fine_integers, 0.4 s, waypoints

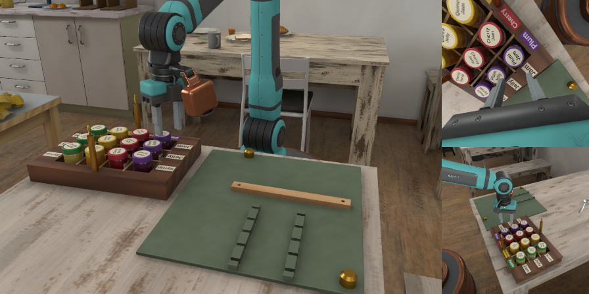R 631 -40 105, 0 -1 -100, -92 38 0, 45. Camera 1388 472 467, -82 -40 -42, -44 90 -1
63066,-3997,10460,17442,-26097,97,4501

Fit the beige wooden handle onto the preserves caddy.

64991,12720,10449,20944,-23459,-10,4501
